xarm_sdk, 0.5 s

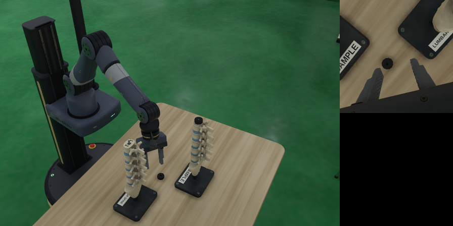R 631 -106 97, 21 -15 -97, -42 -91 5, 52. Base. Camera 1244 -767 1089, -49 60 -63, 78 62 0
arm.set_servo_cartesian([631.3, -106.3, 96.7, 177.3, -14.6, -24.2])
arm.set_gripper_position(400)
base.move(0.0, 0.0, 0.0)

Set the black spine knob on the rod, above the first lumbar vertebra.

arm.set_servo_cartesian([644.6, -85.6, 65.4, 179.9, 0.2, -25.3])
